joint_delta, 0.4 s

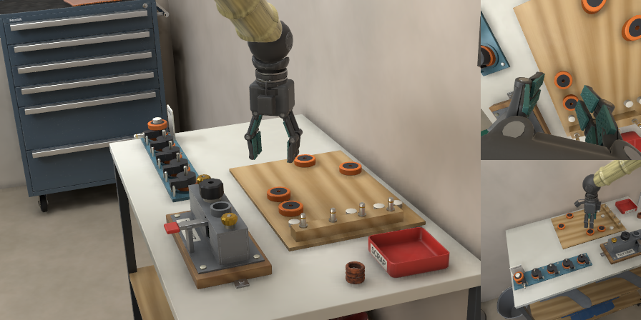R joints 111 26 38 90 -65 -51 -7, 812 -181 113, -1 0 -100, 79 -61 -1, 68. Torso joints 810. Camera 311 -1546 686, 28 88 -38, 95 -32 -6

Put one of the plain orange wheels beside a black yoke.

R468492489481487527546500
